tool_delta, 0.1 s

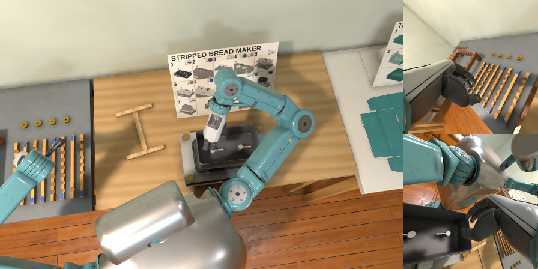R 38 919 290, 0 100 -1, -45 0 -89, 26, tips 15 26 124, 24 68 125, 7 67 125. L -525 934 206, 0 100 0, 96 0 -28, 26, tips 15 -26 124, 25 -67 125, 6 -67 125. Base. Camera 1195, 0 95 32, 100 0 0

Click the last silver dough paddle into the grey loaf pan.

R500500494500500500501t500500500i501500500m500501500 L500500500500500500499i500500500m500500500 B500500500
